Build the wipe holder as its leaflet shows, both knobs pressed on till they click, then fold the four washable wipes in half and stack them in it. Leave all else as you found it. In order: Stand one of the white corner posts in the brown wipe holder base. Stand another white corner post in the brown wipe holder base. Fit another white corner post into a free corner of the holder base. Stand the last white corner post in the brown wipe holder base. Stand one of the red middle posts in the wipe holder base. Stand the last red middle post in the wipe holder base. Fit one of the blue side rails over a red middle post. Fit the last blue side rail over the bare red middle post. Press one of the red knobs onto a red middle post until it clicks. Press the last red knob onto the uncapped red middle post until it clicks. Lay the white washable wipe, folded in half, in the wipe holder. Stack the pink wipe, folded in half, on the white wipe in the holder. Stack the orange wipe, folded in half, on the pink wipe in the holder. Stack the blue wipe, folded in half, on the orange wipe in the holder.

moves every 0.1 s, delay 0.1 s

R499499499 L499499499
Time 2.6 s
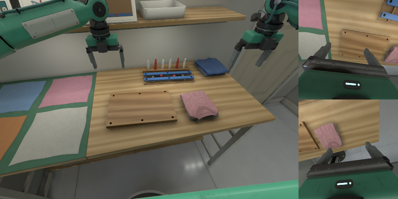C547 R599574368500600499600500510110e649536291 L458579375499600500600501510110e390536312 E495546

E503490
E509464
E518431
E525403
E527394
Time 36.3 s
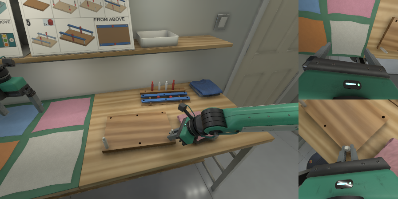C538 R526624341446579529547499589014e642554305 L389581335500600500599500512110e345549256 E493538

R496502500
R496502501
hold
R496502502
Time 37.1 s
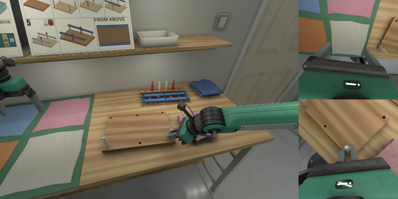C538 R525624342446579528546500589014e642553306 L389581336500600500599500512110e345549256 E493538

R502502498
R502503498500499500500
hold
hold
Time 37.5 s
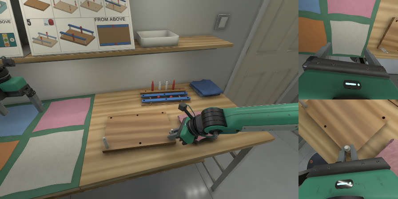C538 R526624341445578529546500589014e643554304 L389581336500600500599500512110e346549256 E493538

hold
R503503499
hold
R504503499
R505503499
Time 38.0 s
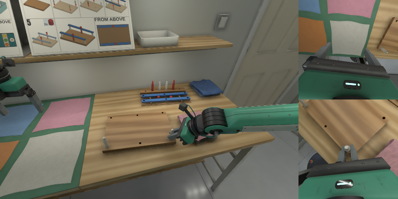C538 R526624341444578528545500589014e643554304 L389581335500600500599500512110e346549256 E493538

hold
R506503499
R506503499
R507503498
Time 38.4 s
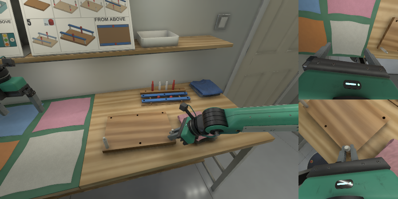C538 R526624341443577528545501589014e644554303 L389581335500600500599500512110e346549256 E493538

hold
R505503498
R502503498499501499500
R501502499499500499500
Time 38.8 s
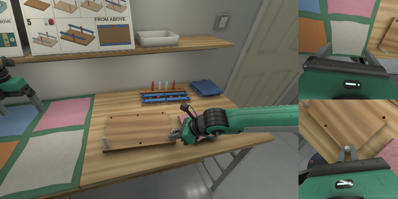C538 R527624341443577528545500589014e644554303 L389582335500600500599500512110e346549256 E493538

R499500499
R499500499
R498501499
hold
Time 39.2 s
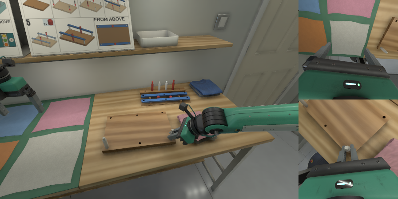C538 R526624341444578528545501589014e643554304 L389581335500600500599500512110e346549255 E493538

R499502499
hold
R500502498
R499502497
R498502497500499500500
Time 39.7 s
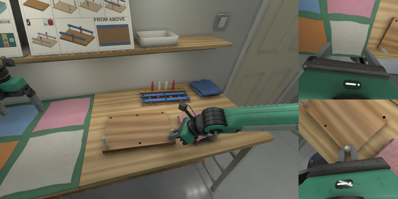C538 R526624341444578528545500589014e643554304 L389581335500600500599500512110e346549256 E493538

R498503496
R498502495
R497502494
R496502494
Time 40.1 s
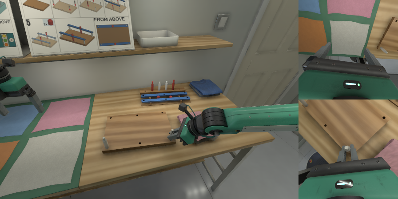C538 R526624341445578528545499589014e643554304 L389581335500600500599500512110e345549255 E493538

R495503494
R496502495
R498502496499500501500
R499501498
